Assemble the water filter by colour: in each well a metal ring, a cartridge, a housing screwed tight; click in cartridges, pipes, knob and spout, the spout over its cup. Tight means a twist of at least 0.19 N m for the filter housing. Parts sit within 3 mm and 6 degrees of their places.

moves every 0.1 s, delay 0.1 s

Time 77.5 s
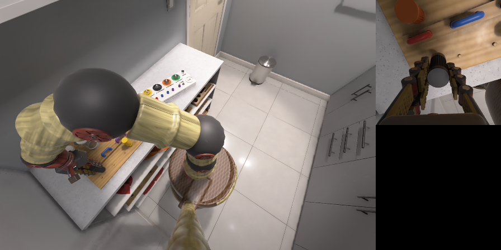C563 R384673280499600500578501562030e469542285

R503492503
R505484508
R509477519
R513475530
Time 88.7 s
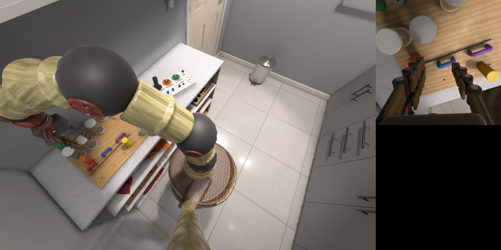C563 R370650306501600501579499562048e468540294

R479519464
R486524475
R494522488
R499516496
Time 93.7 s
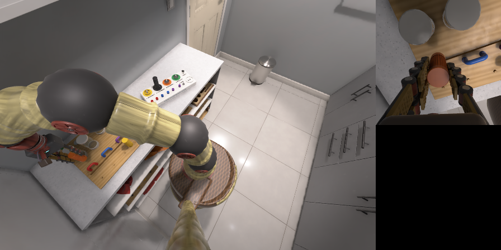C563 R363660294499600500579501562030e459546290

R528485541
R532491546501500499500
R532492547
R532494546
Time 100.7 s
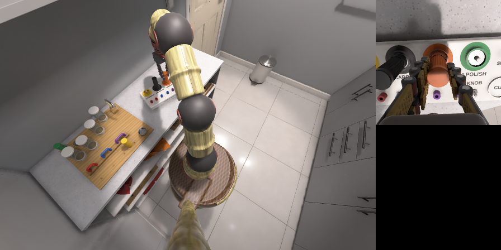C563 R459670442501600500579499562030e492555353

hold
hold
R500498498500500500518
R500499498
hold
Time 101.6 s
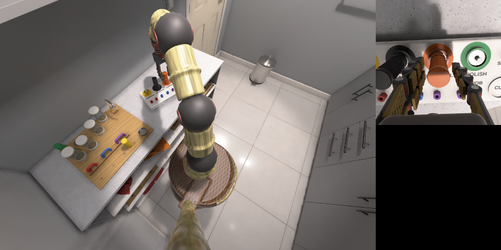C563 R459671442501600501579499562048e492555352

hold
hold
hold
R501498498
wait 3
R500490499
R500481499
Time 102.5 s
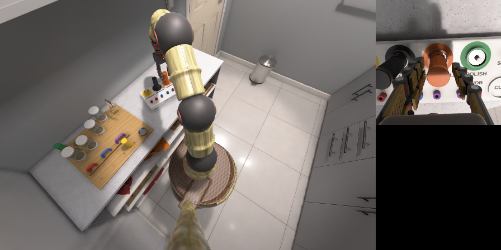C563 R459671442501600501579499562048e492555352

R500471499
R500467497
R495469493
R488477487
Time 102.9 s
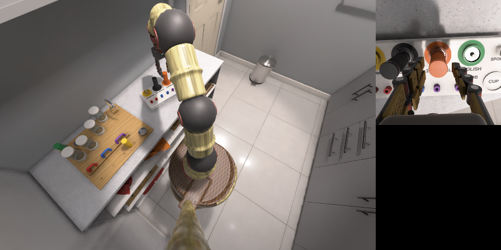C563 R459661441500600501579499562048e493552349

R476484477
R467488468
R461491461
R459493459
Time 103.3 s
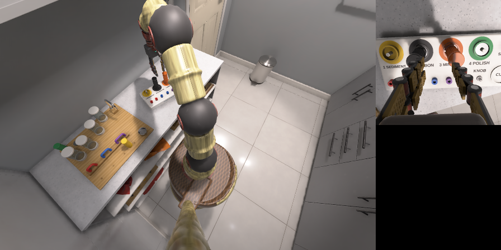C563 R450654433501600501579499562048e490548342

R459494459
R459494460
R459494460
R458494460
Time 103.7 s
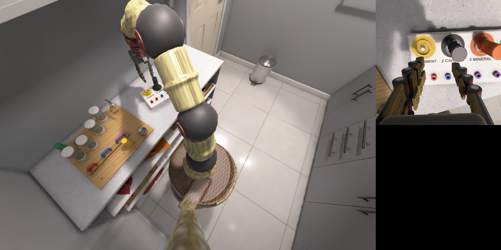C563 R433652417501600501579498562048e486544334

R458494459
R458494459
R459494459499500501500
R459494460
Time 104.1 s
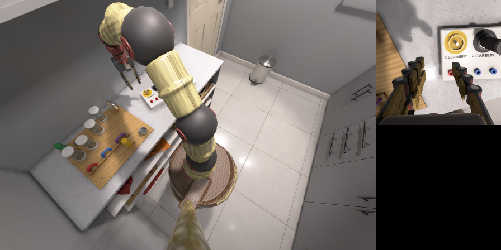C563 R416650401501600501579498562048e481542327

R459494460
R458494460
R459494460
R459495460
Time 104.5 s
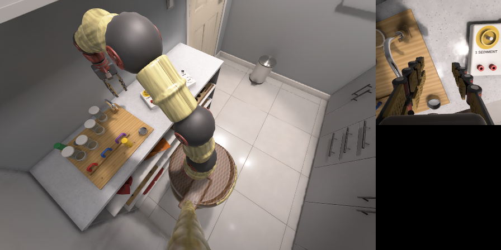C563 R398648384501600501579499562048e475542321

R459496461
R459497461
R459498461
R459500461
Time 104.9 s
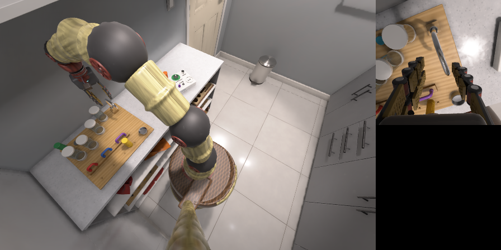C563 R381647368501600501579499562048e467544316

R460502461
R460504461
R460506461
R460507462
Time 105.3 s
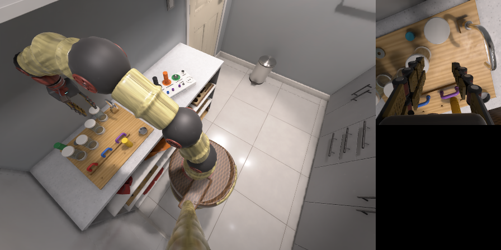C563 R364648351501600501579499562048e457549312

R460507462
R460507462
R460507461
R460508461
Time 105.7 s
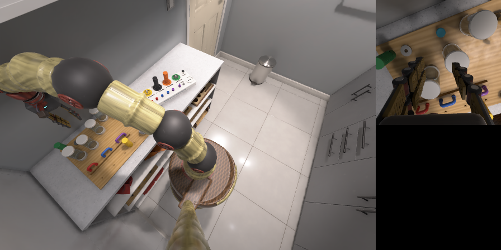C563 R347651335501600501579499562048e445556307

R460508462
R461509463
R465510466
R472512471
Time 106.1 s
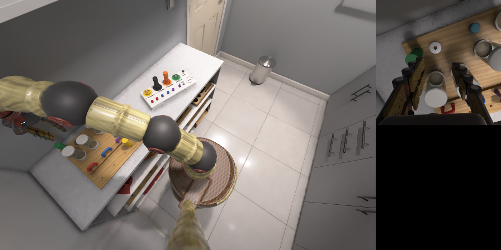C563 R330656319501600501579499562048e432567302

R483513483
R493512493
R500506499
hold
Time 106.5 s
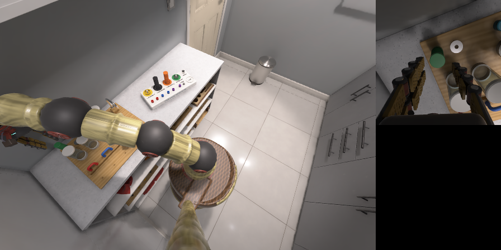C563 R321662311501600501579499562048e425576299

hold
hold
hold
hold
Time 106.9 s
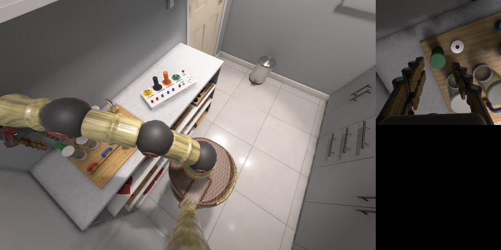C563 R321662310500600500579500562048e425576298

R503498501
R504498502
R503498502
hold
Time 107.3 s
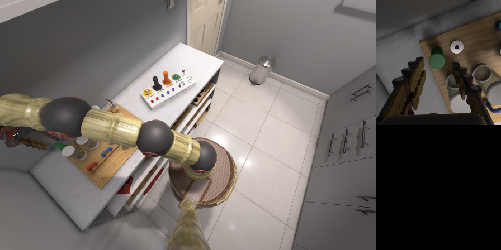C563 R321662311500600500579500562048e425576298

hold
hold
R502503500
R501510500500500501500
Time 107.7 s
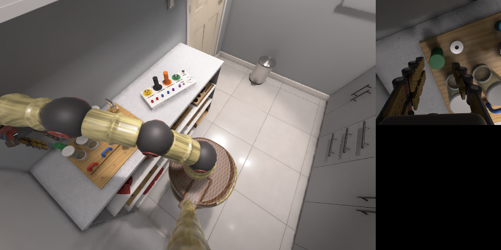C563 R321662311500600500579500562048e425576298

R501520500
R500526500
R502529500
R502526500500500501474
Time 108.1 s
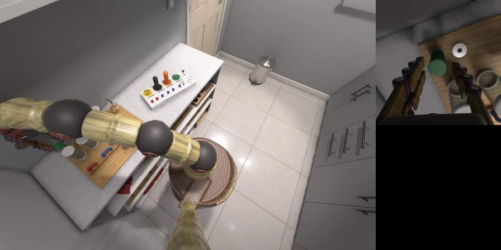C563 R321672311500600500579500562048e424579299

R502518500
R502511500
hold
R502500500
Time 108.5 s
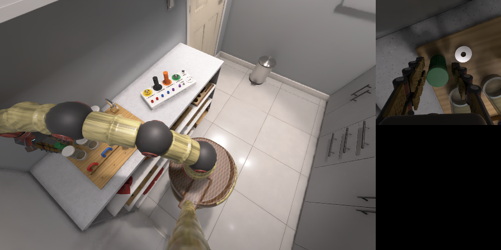C563 R321680311499600500579501562045e423581299

hold
hold
hold
R502497500
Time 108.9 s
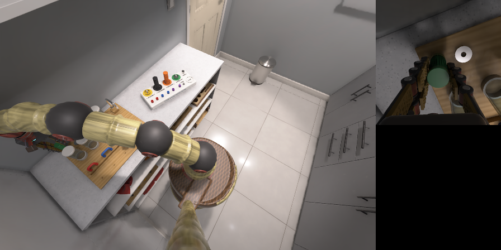C563 R321680311499600500579501562031e423581299

R502491500
R502485500
R501481501
R502483501
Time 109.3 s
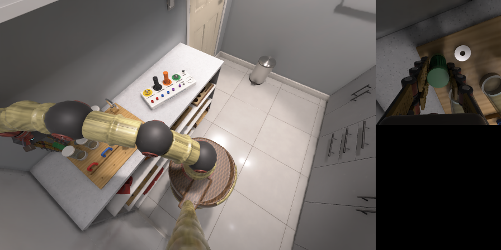C563 R321676311499600500579501562030e424580299

R501489500
R502495500
hold
hold
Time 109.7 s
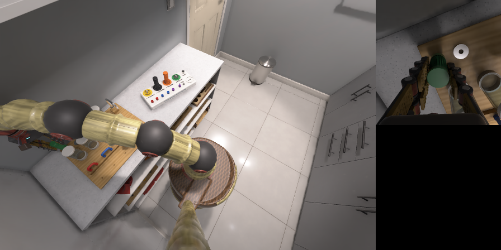C563 R321673311499600500579501562030e424579299

R504490503
R508483506
R517474514
R526471521
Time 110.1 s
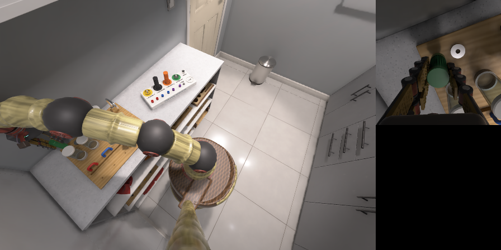C563 R323669312499600500579501562030e426577299

R532467529
R536467532
R538468534
R540470535
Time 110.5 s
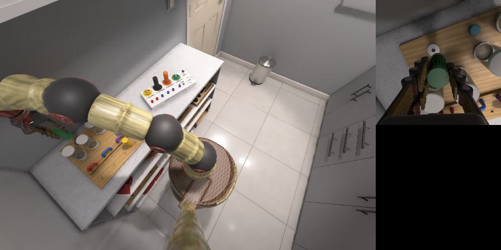C563 R335657324498600500579502562030e436564303

R540473536
R541475537
R542479537
R543481538
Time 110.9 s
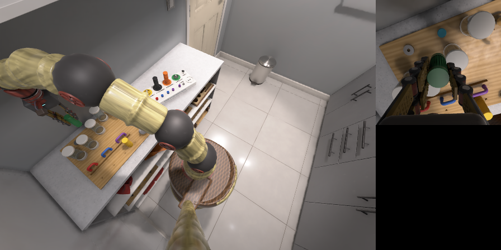C563 R351647339498600500579501562030e449553308

R543484539
R543485540
R544487540
R544487539
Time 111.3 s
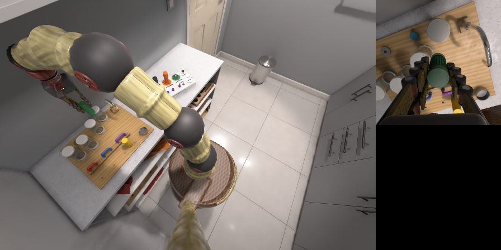C563 R368641355498600500579501562030e461546312

R544488539
R544490540
R545492540
R545493540
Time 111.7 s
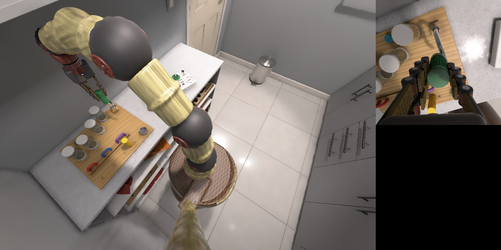C563 R386637371498600500579501562030e471541315

R545496540
R544498540
R544501540
R544502539501500498500
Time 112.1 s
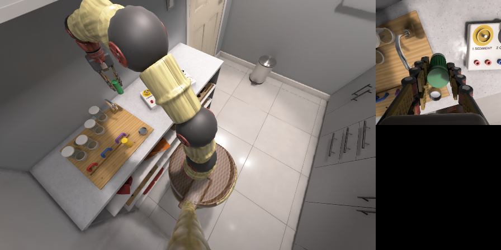C563 R403636388498600500579501562030e479539319

R544502539
R544503539
R544503539
R544504539
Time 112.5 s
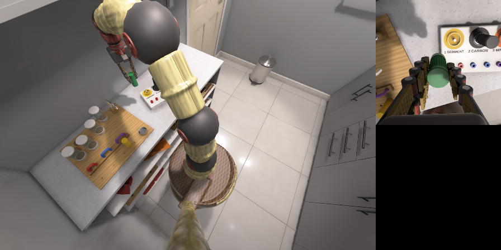C563 R421638404500600500579500562030e484539325

R544503539
R544504538
R543503538
R543503538
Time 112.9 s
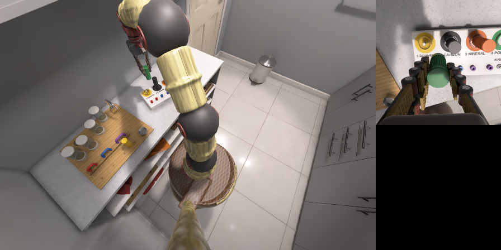C563 R439640421500600500579500562030e489541332

R543503538
R543505537
R542507537
R542511537
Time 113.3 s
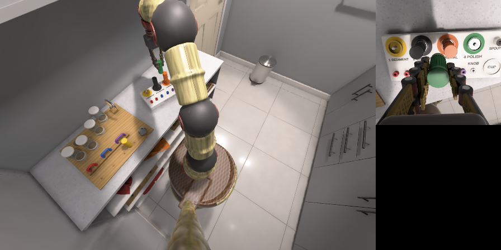C563 R457643437500600500579500562030e494545341

R539519534
R535526530
R528532524
R520533517
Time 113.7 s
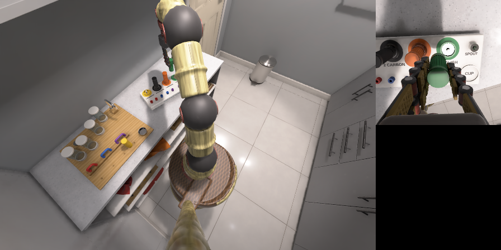C563 R472652451500600500579500562030e498552352

R511528508
R504519502
R500507499
hold
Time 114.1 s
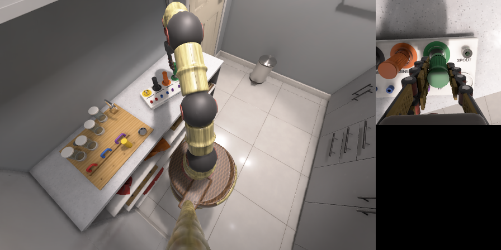C563 R476663455500600500579500562030e499557358

R500498498
hold
hold
hold
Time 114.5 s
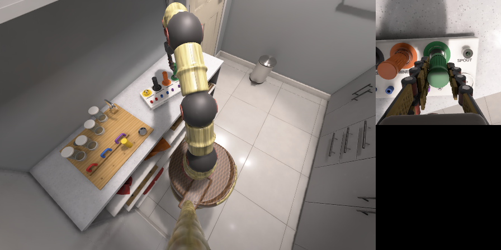C563 R476663455500600501579499562030e499557358

R499498498
R498498497
hold
hold
hold
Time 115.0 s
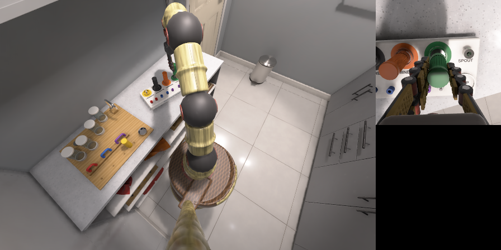C563 R476663455500600501579499562030e499557358

R500502498
R500505498501501501500
R500507498
R500505499
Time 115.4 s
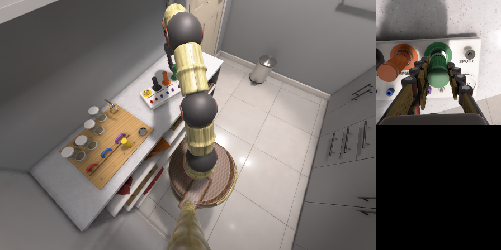C563 R476665455500600501579500561030e499557358

R500504499
R500503499
R501501498
hold
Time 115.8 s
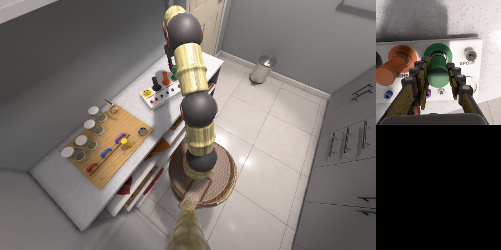C563 R476668455500600501579499561030e499558359

hold
R500502498
R500505498
R500508498
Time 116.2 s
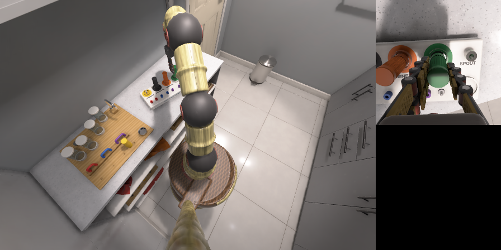C563 R476668455499600502579499561030e499558359

R500510498
R500510498
R501513498
R501515498
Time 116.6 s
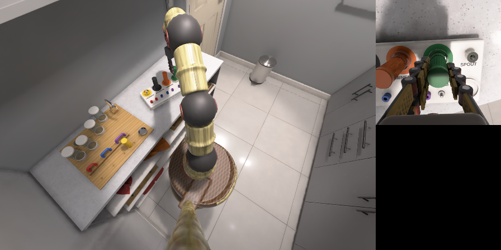C563 R475670456499600502579499561030e498559360

R501514498
R501515498499500499500
R500514498
R501510498
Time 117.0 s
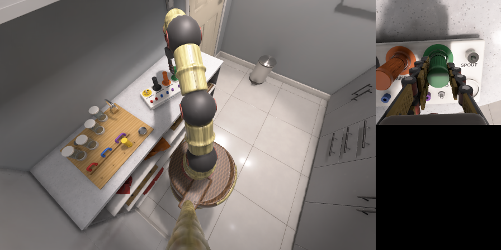C563 R475671457500600501579499561030e498560363

R501505497
R501500497
R501496497
R501495497
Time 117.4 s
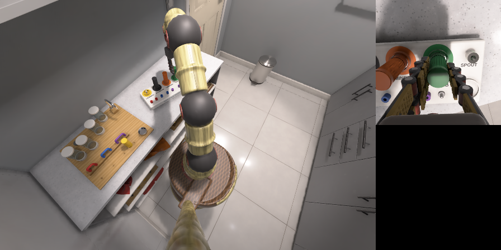C563 R475671455500600501579499561030e498560361

hold
hold
R501497498500500500518
R500499498
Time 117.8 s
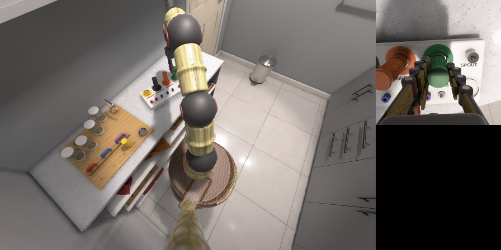C563 R476671454500600501579499561030e499559359

hold
hold
hold
hold
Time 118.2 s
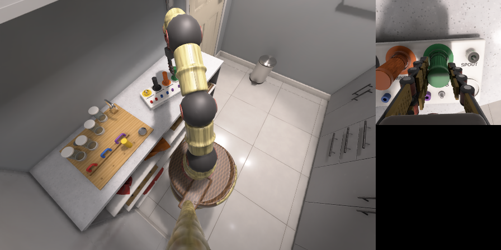C563 R476671455500600501579499561037e498559360

hold
hold
hold
R501491499
R501482499
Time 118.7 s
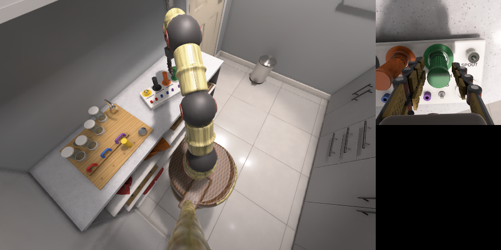C563 R476671455500600501579500561048e498560360

R500469499
R499463497500500500504
R493464492
R486470485
